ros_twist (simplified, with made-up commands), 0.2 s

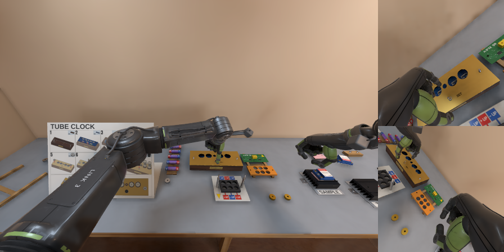R 537 -320 975, -1 -1 -100, 84 54 -1, 4, tips 17 33 106, 18 61 108, 7 44 74, -10 40 66, -22 39 59. L 602 -8 884, -8 -3 -100, -98 -18 8, 42, tips 15 -8 125, 15 -86 126, 7 -43 74, -10 -41 66, -21 -39 59. Base. Camera 111 17 1331, 84 18 -52, 21 -98 0

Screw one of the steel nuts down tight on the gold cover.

right_twist: {linear: {x: 0.000, y: 0.000, z: 0.000}, angular: {x: 0.00, y: 0.00, z: 0.00}}
right_gripper: {position: 0.004}
right_thumb: {thumb_x: 0.000, thumb_y: 0.000, thumb_z: 0.000}
right_index: {index_x: 0.000, index_y: 0.000, index_z: 0.000}
right_middle: {middle_x: 0.000, middle_y: 0.000, middle_z: 0.000}
right_ring: {ring_x: 0.000, ring_y: 0.000, ring_z: 0.000}
right_little: {little_x: 0.000, little_y: 0.000, little_z: 0.000}
left_twist: {linear: {x: 0.001, y: -0.001, z: 0.041}, angular: {x: 0.00, y: 0.00, z: 0.00}}
left_gripper: {position: 0.041}
left_thumb: {thumb_x: 0.000, thumb_y: 0.000, thumb_z: 0.000}
left_index: {index_x: 0.000, index_y: 0.000, index_z: 0.000}
left_middle: {middle_x: 0.000, middle_y: 0.000, middle_z: 0.000}
left_ring: {ring_x: 0.000, ring_y: 0.000, ring_z: 0.000}
left_little: {little_x: 0.000, little_y: 0.000, little_z: 0.000}
cmd_vel: {linear: {x: 0.000, y: 0.000}, angular: {z: 0.00}}
